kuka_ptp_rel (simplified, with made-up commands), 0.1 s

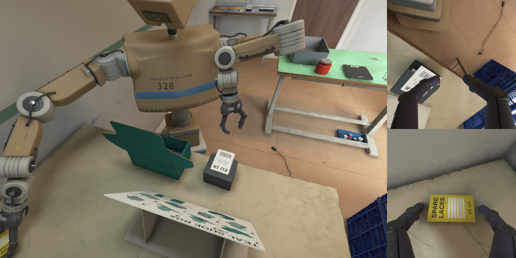R joints 84 58 -122 51 -34 -14 -124, 479 -725 16, 37 -52 -77, -82 -58 0, 102, tips 0 -59 146, 0 59 147. L joints 118 16 -100 132 -84 14 123, 305 187 167, 15 17 -98, -18 97 14, 42, tips 0 29 146, 0 -29 146. Torso joints 478. Base. Camera 822 -99 735, -70 14 -70, 23 97 -3

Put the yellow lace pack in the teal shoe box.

R: PTP_REL {A1 -0.27, A2 -0.09, A3 -0.01, A4 -0.27, A5 0.22, A6 0.16, A7 0.02}
R: GRIP(101.5)
L: PTP_REL {A1 0.00, A2 -0.07, A3 0.00, A4 -0.09, A5 -0.01, A6 0.02, A7 -0.03}
L: GRIP(41.8)
